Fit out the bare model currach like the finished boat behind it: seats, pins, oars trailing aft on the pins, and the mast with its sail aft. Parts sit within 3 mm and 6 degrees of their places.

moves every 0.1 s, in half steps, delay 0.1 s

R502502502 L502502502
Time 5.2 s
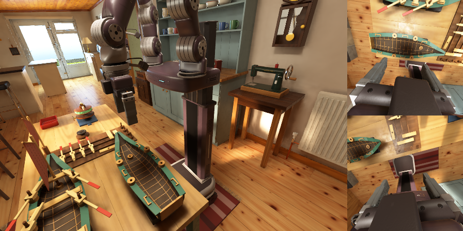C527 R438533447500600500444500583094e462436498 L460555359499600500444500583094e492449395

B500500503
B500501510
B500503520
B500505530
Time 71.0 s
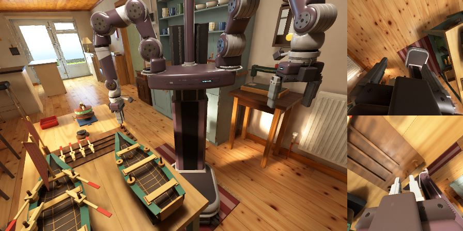C527 R415611453500600500499500600025e422486454 L588555363500600499400500504094e577449410

hold
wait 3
R504502500
hold
hold
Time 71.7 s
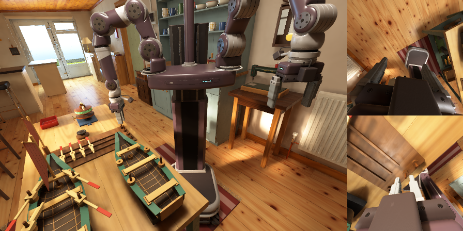C527 R415611453500600500499500600025e422486453 L588555363500600499400500504094e577449409

hold
R502510502
R502520504e516512501 Le500494506
R500534502e516524501 Le500494504
R500542502
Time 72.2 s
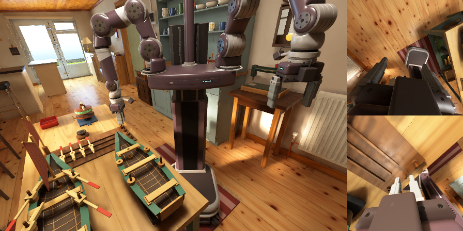C527 R415614453500600500499500600025e424490454 L588555363500600499400500504094e577448409

R502536500
R500526500
hold
hold
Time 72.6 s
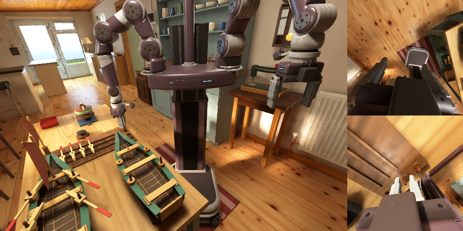C527 R415621453500600500499500600025e423495454 L588555363500600499400500504094e577448409

hold
R502502502500500500482
hold
hold
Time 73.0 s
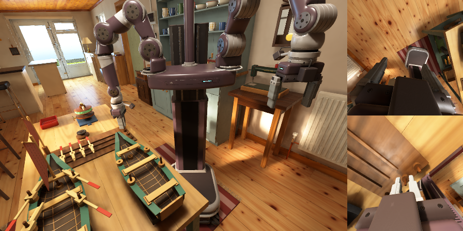C527 R415621453500600500499500600006e423495454 L588555363500600499400500504094e577448409

hold
R500504500500500500497
hold
hold
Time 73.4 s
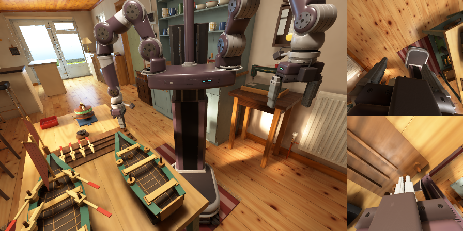C527 R415621453500600500499500600005e423495454 L588555363500600499400500504094e577448409

R500494502500500500508
R500482500
R502462498500498500500
R504444494500496500500
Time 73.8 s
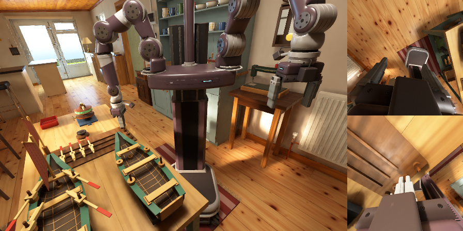C527 R415618453500600500498500600006e424491453 L588555363500600499400500504094e577448409

R507432478500488500500
R515426459500478500500
R523424433500464500500
R530426412500452498500
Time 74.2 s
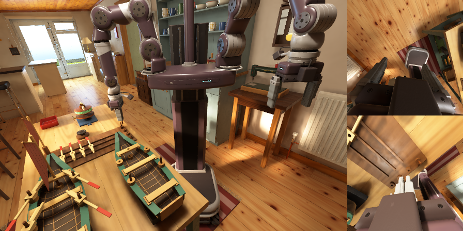C527 R417602446499600500487500599006e429475446 L588555363500600499400500504094e577448409

R533430396500442498500
R536440390498440498500
R537462392498442498500
R535482396498446498500
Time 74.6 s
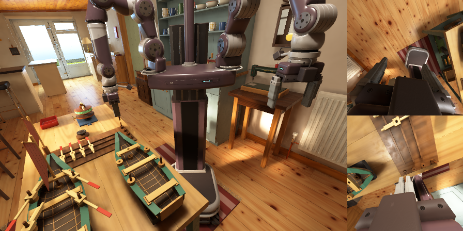C527 R423586423499600501448499585006e434461427 L588555363500600499400500504094e577448409

R530496412498456500500e504482412 Le500498506
R527504430498468500500e501490426 Le500500506
R524508442498474500500
R522510439498474500500
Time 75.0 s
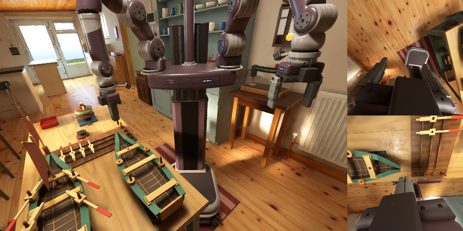C527 R429584405500600501425500567006e437459411 L588555363500600500400500504094e577449410

R528508418498468500500
R533506396498466500500
R536504384500466500500
R534502384498470500500
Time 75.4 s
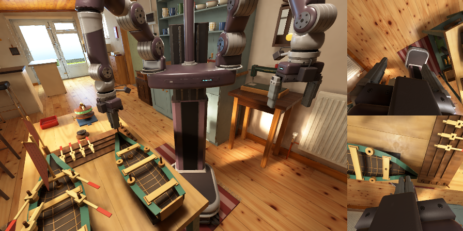C527 R435585386499600500412499548006e446462401 L588555363500600499400500504094e577449410

R534502390498474498500
R529504402498480498500
R523514423498484500500
R516524447498490500500
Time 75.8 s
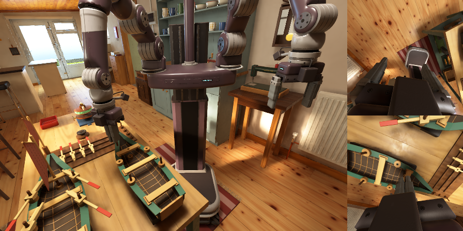C527 R442585363500600500405500532006e453467393 L588555363500600499400500504094e577449410

R508526472
R503522490498498500500
R502514498
hold
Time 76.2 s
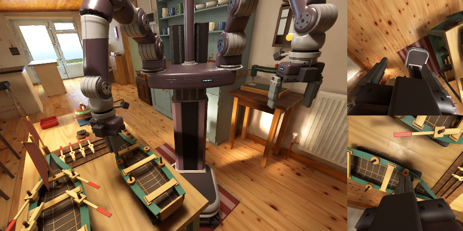C527 R444590358500600500404500529006e453472389 L588555363500600499400500504094e577449410

R500502502
hold
hold
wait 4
R498510504
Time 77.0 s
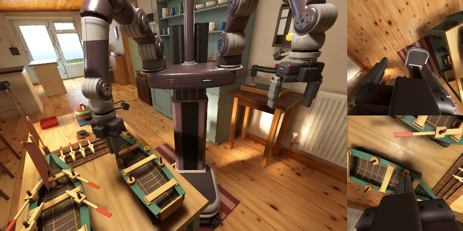C527 R444590358500600500404500529006e453472389 L588555363500600499400500504094e577449410

R498520504
R498524502
R498522502
R500514502
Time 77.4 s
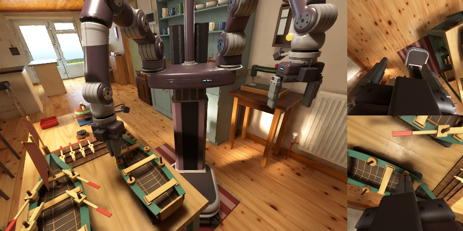C527 R443595358500600500404500529006e452475388 L588555363500600499400500504094e577449410

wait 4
R500502502
hold
hold
hold
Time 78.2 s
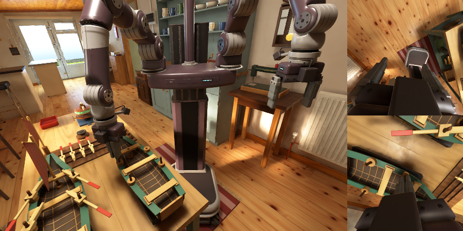C527 R444595358500600500404500529006e452476387 L588555363500600499400500504094e577449410

R500504502
R500506502
R500508502
R500510502
R500512502
